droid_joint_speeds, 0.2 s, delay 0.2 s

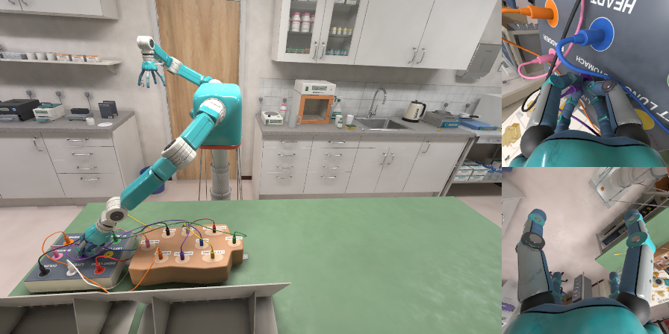R joints 104 45 -53 91 113 -115 -13, 399 -125 1394, -1 0 -100, 0 100 0, 126, tips 0 -73 123, 72 0 123, 0 72 123, -72 0 123. L joints 27 78 -64 61 -71 13 -142, 463 703 927, 61 16 -77, -33 -84 -43, 4, tips 0 3 119, 14 0 122, 0 -14 122, -7 0 122. Torso joints 613. Base. Camera -63 1352 1625, -9 -88 -47, -100 8 5

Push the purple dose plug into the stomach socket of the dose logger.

[0.00, 0.00, 0.00, 0.00, 0.00, 0.00, 0.01, 0.00, 0.000, 0.000, 0.000, 0.000, 0.000, 0.000, 0.000, 0.000, 0.000, 0.000, 0.000, 0.000, -0.02, 0.01, 0.02, 0.00, 0.02, 0.00, -0.03, 0.77, 0.000, 0.000, 0.000, 0.006, 0.000, 0.002, 0.000, -0.006, 0.002, 0.000, 0.000, 0.000, 0.000, 0.000, 0.000, 0.00]
